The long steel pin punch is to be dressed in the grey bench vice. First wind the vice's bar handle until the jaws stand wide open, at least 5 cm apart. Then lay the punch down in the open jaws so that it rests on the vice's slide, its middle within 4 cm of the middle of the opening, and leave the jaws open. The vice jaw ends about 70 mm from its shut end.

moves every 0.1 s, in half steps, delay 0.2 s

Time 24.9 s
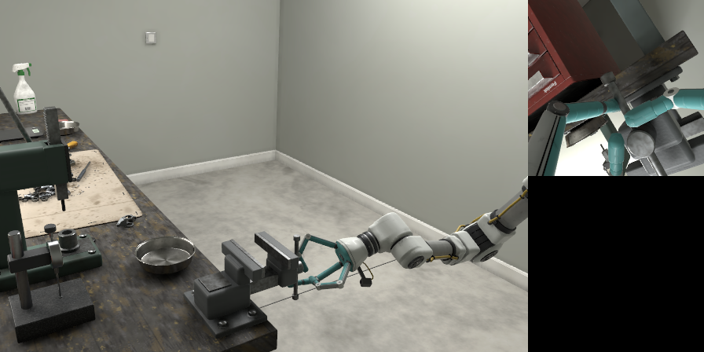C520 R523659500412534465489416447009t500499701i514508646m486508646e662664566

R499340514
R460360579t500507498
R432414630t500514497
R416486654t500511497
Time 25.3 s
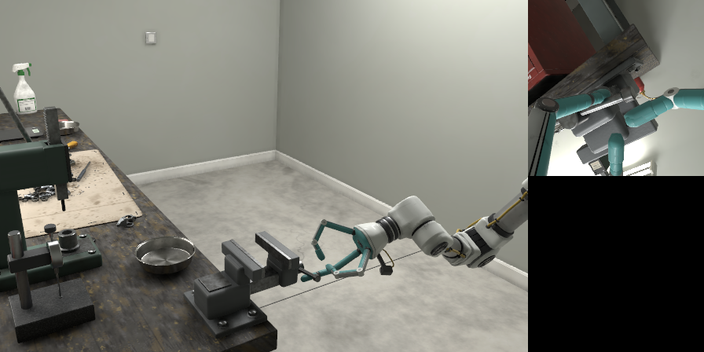C520 R526638495413534465488416447017t500487703i514508646m486508646e653660565

R425564636t500512496
R452632592t500505498
R491662526t500500499
R531662457t500495502
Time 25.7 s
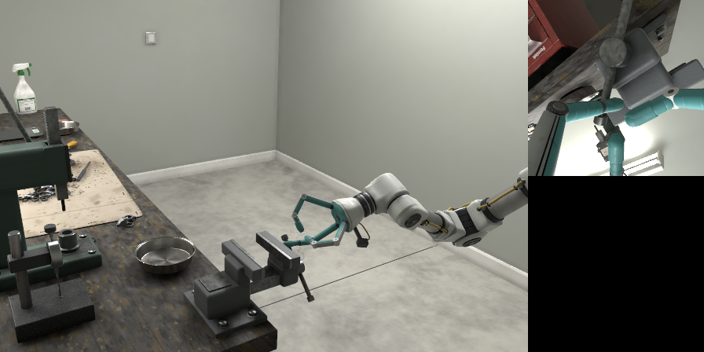C520 R514640516412533465489416447015t500509696i514508646m486508646e653653577

R564622400t500494503
R587558356t500492504
R587476356t500490504
R572402382t500489504
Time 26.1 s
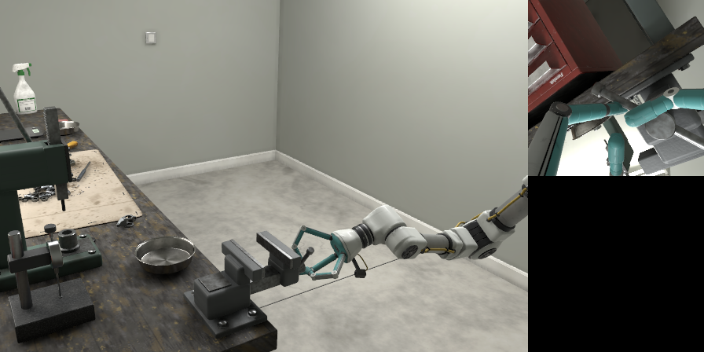C520 R522659505412533466489416447011t500504698i514508646m486508646e663663567

R540356442t500494502
R501338507t500501499
R465362570t500506498
R434406626t500507498
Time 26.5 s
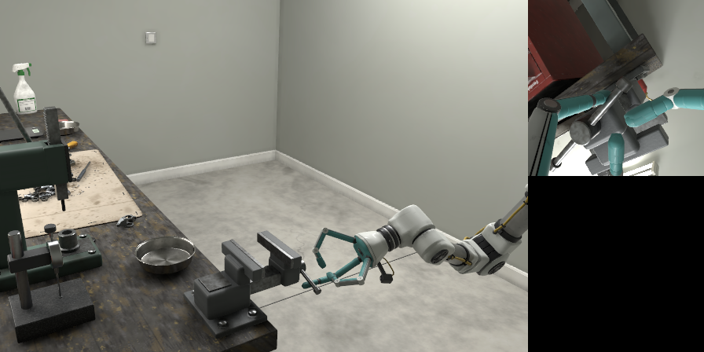C520 R528641494413535465488416447019t500484704i514508646m486508646e658664560

R421478650t500510497
R421560645t500511496
R449628597t500510497
R486666533
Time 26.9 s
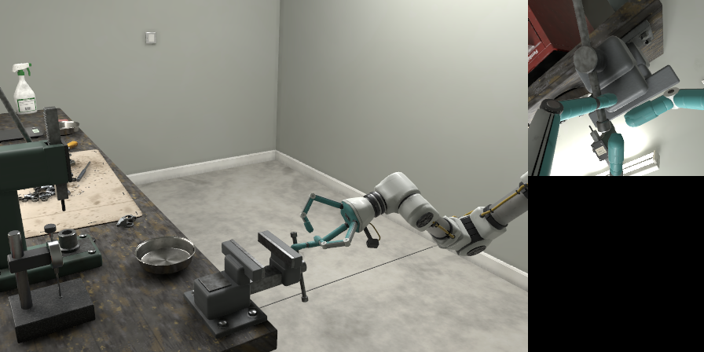C520 R518635512413533465489416447009t500500699i514508646m486508646e652655573

R527660464t500499501e575566440
R563628401t500495502
R584564361t500494503
R590484351t500492504
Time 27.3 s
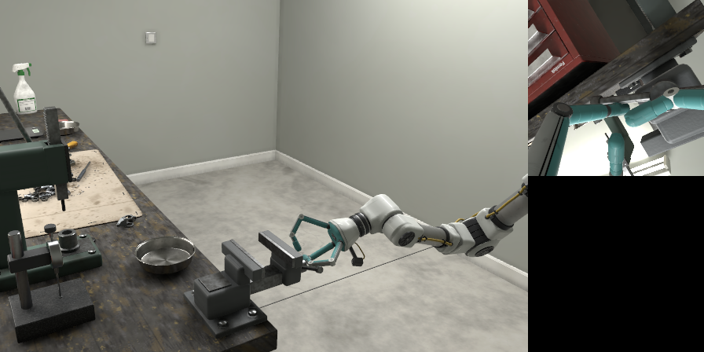C520 R520658512412533465489416447014t500508696i514508646m486508646e662662569

R576414376t500492504
R546364428t500495502
R519358479t500501499
R497384515t500506498
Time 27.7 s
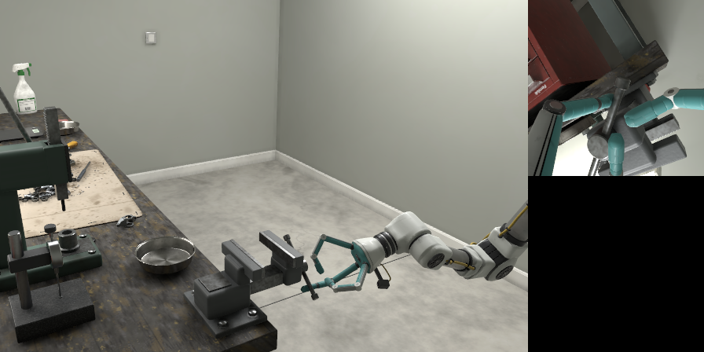C520 R529650495412534466488416447015t500490704i514508646m486508646e664668555

R486418533t500509498
R485448537t500510497
R496470535t500511496
R516484531t500510496
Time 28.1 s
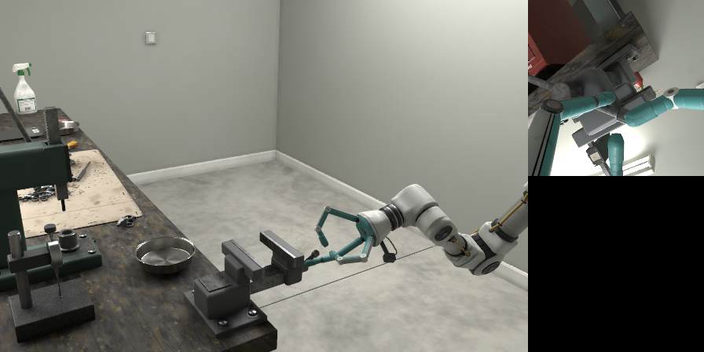C520 R528634498412534465489416447012t500495702i514508646m486508646e655664559

R543484534t500509496
R564470537
R571444539t500501499
R568420536t500497501
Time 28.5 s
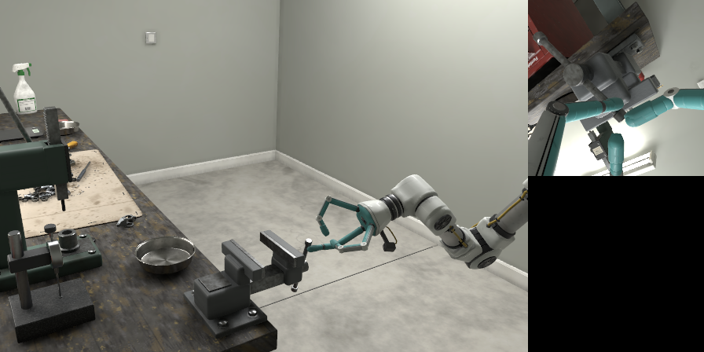C520 R533631504412533465489416447012t500505698i514508646m486508646e658663565

R553422528t500495502
R533444514
hold
hold
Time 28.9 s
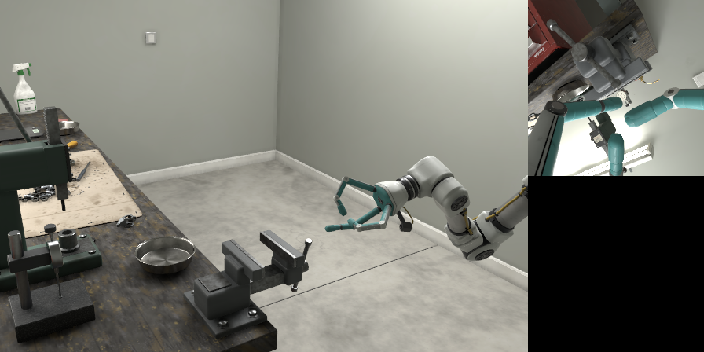C520 R542619509412534465489416447009t500501699i514508646m486508646e658660571

hold
hold
Rt500494502i501501505m498501505
Rt500471508i512507528m487507528
Rt500442508i538522548m461522548
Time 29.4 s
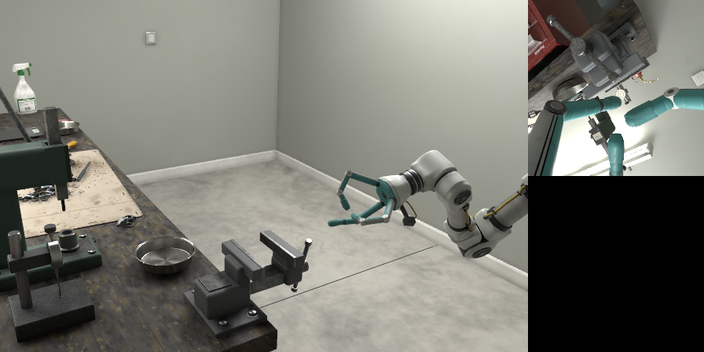C520 R542619509412534465489416447009t500499700i514508647m486508647e657659571

Rt500425500i556532544m445532544
Rt500442495i548527524m453527524
Rt500462492m476514506
Ri513507499m487508499
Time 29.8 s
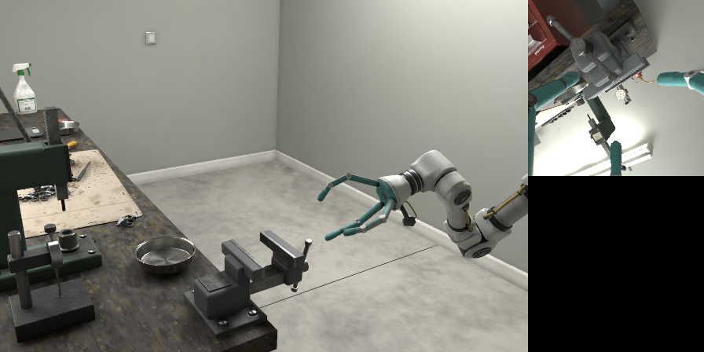C520 R542619509412534465489416447159t500415703i575543700m426543701e657659571

Ri507504499
hold
R499498511507494499500t500505500i494497500m506496500e501488523
R499496535517482496500t500511500i489494500m511493500
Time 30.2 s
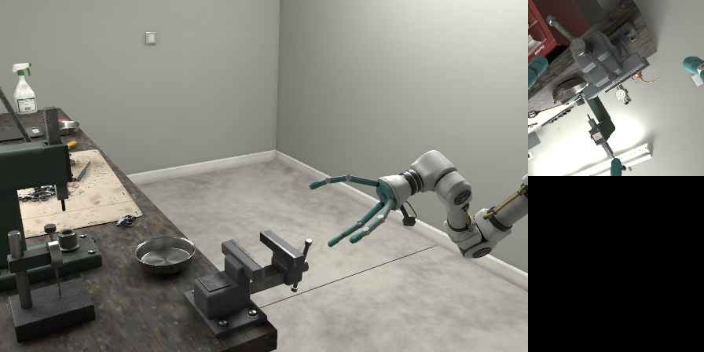C520 R542619509412534465489416447175t500404700i584548700m417548699e657659571

R495494568530464492500t500511500i490495500m510494500
R494490597543448489500t500510500i491495500m510494500
R493488617552438487500t500511500i490494500m510494500e497340671
R494484627558432484500t500510500i490494500m510494500e488332645
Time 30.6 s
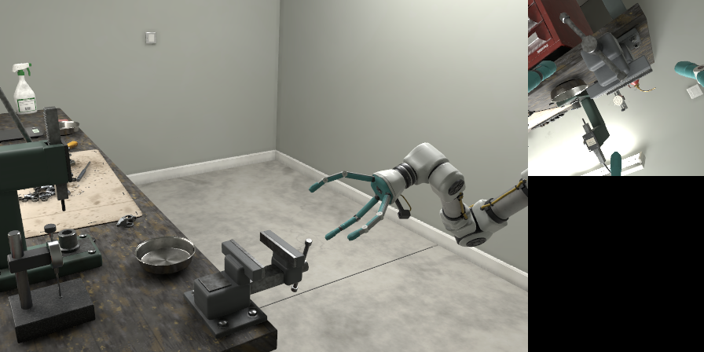C520 R541620517419542458495424435151t500417700i571541700m430540700e657649586

R493482630559428483500t500510500i491494500m510494500e473342603
R494480627559426483500t500510500i490494500m510494500
R494480624559426483500t500510500i490494500m510494500
R494482622559426483500t500510500i490495500m510494500
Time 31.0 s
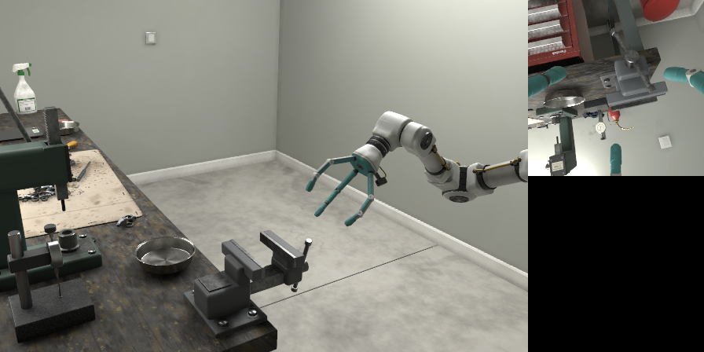C520 R541619538442563449518448416122t500431700i558533700m443532700e653624606

R491484621561426482500t500510500i490494500m511494500
R491486618562426483500t500511500i490494500m511494500
R493486617562426483500t500511500i490494500m511494500e422384480
R494486616562426483500t500511500i490494500m510494500e437372483
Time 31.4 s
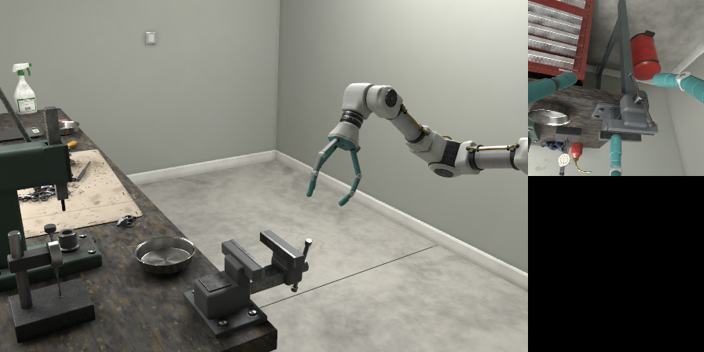C520 R541619561472585456553476419089t500446700i544525700m458524699e641606606

R496486617562428483500t500511500i490494500m504498500e453364485
R494488616561430485500t500512500i495498500m504498500e463370482
R495488607558436487500t500505500i495498500m503498500e470384481
R496490593550444488500i498499500m502499500e480408480
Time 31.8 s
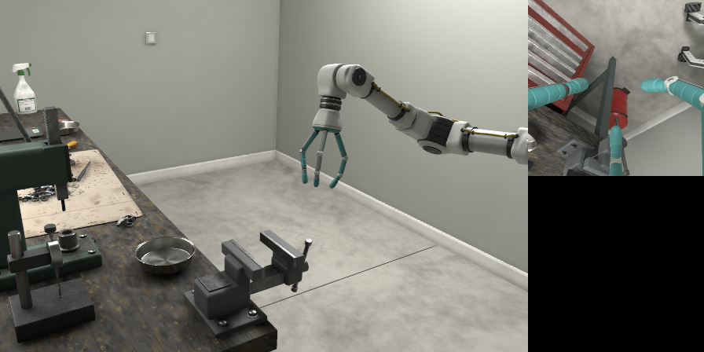C520 R541618581493598480581493441066t500461700i534520700m466520700e631586603

R499492569537458491500t500506498i491494498m508495498e487436485
R503494540523474496500t500503500i499499500m501499500e493466492
R503496516511488498500t500505499i495497499m505497499e496486495
R503498503t500498501i504502501m497502501e502496499
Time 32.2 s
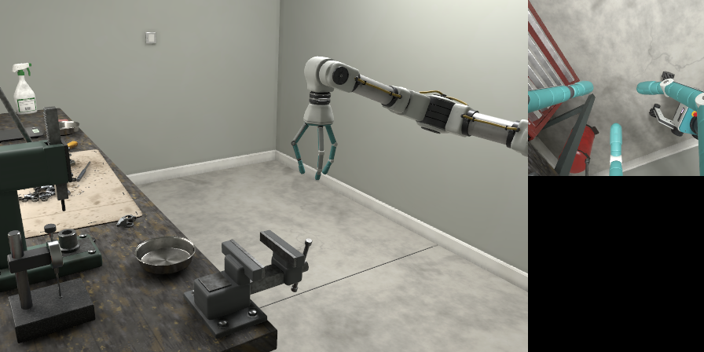C520 R541618593500600498592499460055t500465699i529516699m471517699e629573601

Rt500499500
hold
Ri501501500
hold
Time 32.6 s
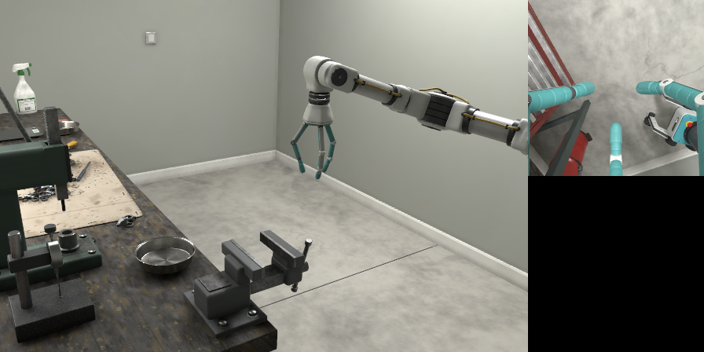C520 R541618594500600500592500461059t500464699i532518700m469518699e629572601

hold
hold
R502496496
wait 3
B502498501
B504495502
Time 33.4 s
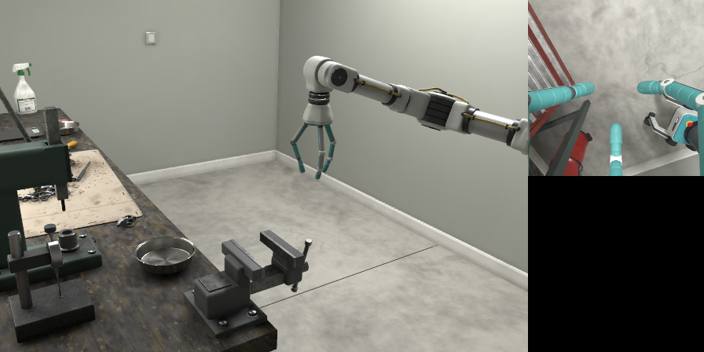C520 R541618594500600500592500461059t500464699i531518700m469518699e629572601

B507490503
B510486505
B514482507
B517478508
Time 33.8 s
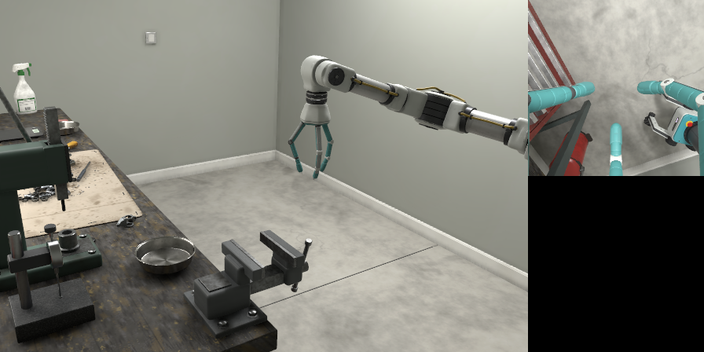C520 R538617595500600500592500462059t500464699i531518700m469518699e626572604

B519474509
B522471510
B525468512
B528464513
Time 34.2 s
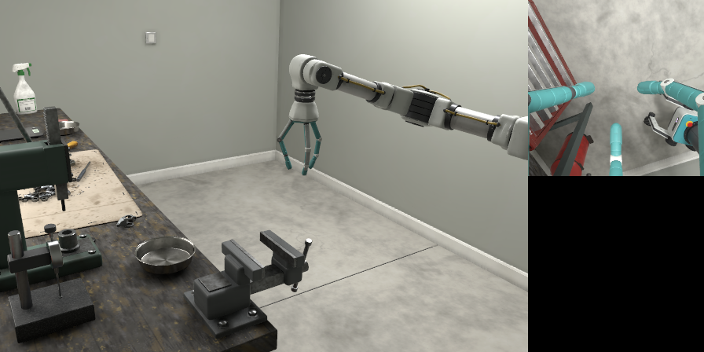C520 R529617603500600500593500464059t500464699i531518700m469518699e616572614

B530461515
B532458516
B535455517
B537452517
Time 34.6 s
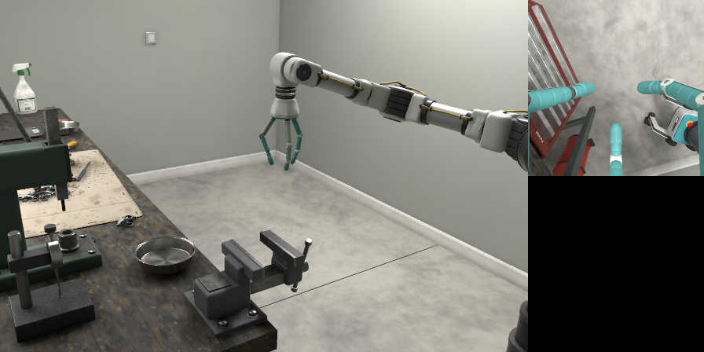C520 R514618613500600500595500468059t500464699i531518700m469518699e601572627

B539449518
B541447519
B543445521
B544444521
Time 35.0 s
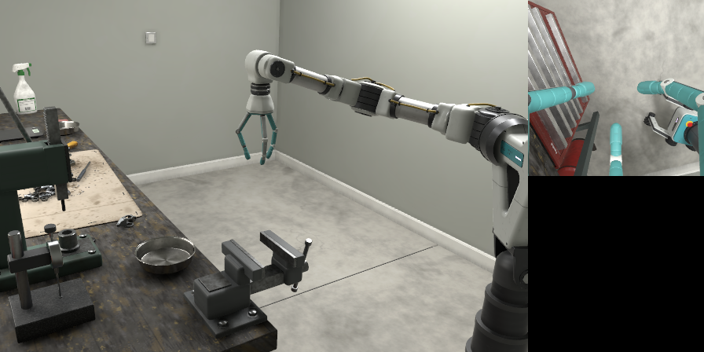C520 R492617628500600500596500473059t500464699i531518700m469518699e581572645

B545442522
B547441522
B548439523
B548438523
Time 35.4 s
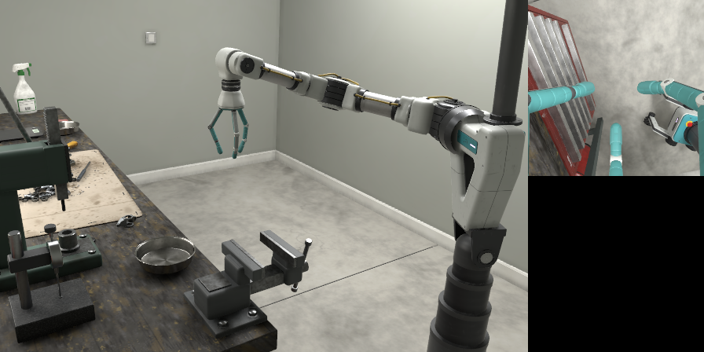C520 R467617641500600500598500480059t500464699i531518700m469518699e556572664

B548438523
B549438523
B549438523
B549437523
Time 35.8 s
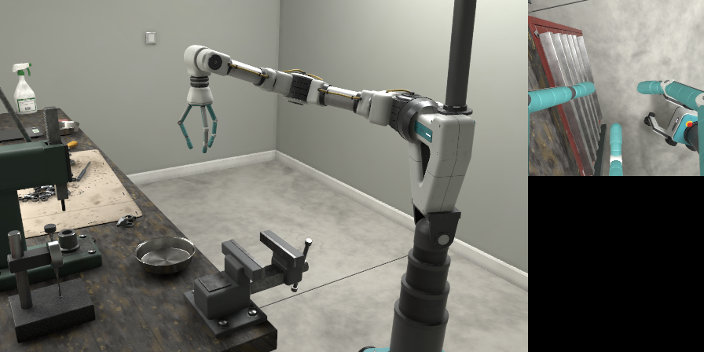C520 R444617653500600500599500485059t500464699i531518700m469518699e528572682

B548438523
B548439523
B547440522
B546441522
